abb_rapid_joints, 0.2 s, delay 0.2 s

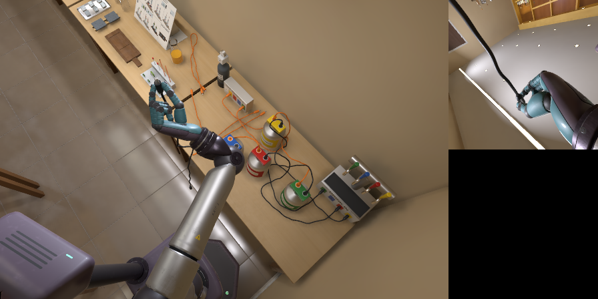R joints -27 -2 0 97 -61 -87 -29, 326 360 1799, 32 76 57, -93 37 3, 2, tips 14 35 124, 16 59 126, 7 45 63, -10 43 56, -22 42 51. Torso joints 962. Base. Camera 221 -16 2332, 22 29 -93, 78 -63 -1
MoveAbsJ [-26.7,-1.6,0.0,97.5,-61.3,-87.4,-29.5], vmax, fine, tool0;
g_MoveTo 2.0;
Set_thumb [13.8,35.0,124.1];
Set_index [16.0,59.0,125.7];
Set_middle [6.7,45.0,62.8];
Set_ring [-10.0,43.2,55.6];
Set_little [-22.2,42.3,50.8];
Set_torso [962.2];
Set_base [0.0,0.0,0.0];

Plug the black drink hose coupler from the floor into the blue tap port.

MoveAbsJ [-23.1,-5.3,-3.3,88.1,-59.0,-85.4,-21.4], vmax, fine, tool0;
g_MoveTo 0.0;
Set_thumb [19.8,64.2,111.0];
Set_index [21.6,29.1,110.7];
Set_middle [6.7,44.9,62.6];
